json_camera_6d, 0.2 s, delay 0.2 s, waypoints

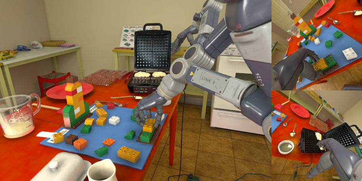R 246 -194 985, 3 93 35, -79 -20 59, 96, tips 15 -12 123, 21 106 124, 4 106 125, -13 107 122, -28 104 102. L 50 120 703, 2 94 35, 95 9 -30, 30, tips 15 -24 124, 24 -69 125, 6 -69 125, -10 -43 55, -22 -42 51. Base. Camera 414, -2 -93 -35
{"right": {"position": [0.246, -0.194, 0.985], "rotation": [-0.618, 0.294, -0.729, -0.786, -0.198, 0.586], "gripper": 0.096, "thumb": [0.015, -0.012, 0.123], "index": [0.021, 0.106, 0.124], "middle": [0.004, 0.106, 0.125], "ring": [-0.013, 0.107, 0.122], "little": [-0.028, 0.104, 0.102]}, "left": {"position": [0.050, 0.120, 0.703], "rotation": [0.311, -0.340, 0.887, 0.950, 0.087, -0.300], "gripper": 0.030, "thumb": [0.015, -0.024, 0.124], "index": [0.024, -0.069, 0.125], "middle": [0.006, -0.069, 0.125], "ring": [-0.010, -0.043, 0.055], "little": [-0.022, -0.042, 0.051]}, "base": [0.000, 0.000, 0.000]}

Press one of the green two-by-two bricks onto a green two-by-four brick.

{"right": {"position": [0.247, -0.194, 0.984], "rotation": [-0.618, 0.294, -0.729, -0.786, -0.200, 0.585], "gripper": 0.096, "thumb": [0.015, -0.012, 0.123], "index": [0.021, 0.106, 0.124], "middle": [0.004, 0.106, 0.125], "ring": [-0.013, 0.107, 0.122], "little": [-0.028, 0.104, 0.102]}, "left": {"position": [0.044, 0.097, 0.707], "rotation": [0.311, -0.340, 0.887, 0.950, 0.088, -0.299], "gripper": 0.046, "thumb": [0.015, -0.016, 0.124], "index": [0.024, -0.077, 0.125], "middle": [0.006, -0.076, 0.125], "ring": [-0.010, -0.041, 0.061], "little": [-0.022, -0.040, 0.055]}, "base": [0.000, 0.000, 0.000]}
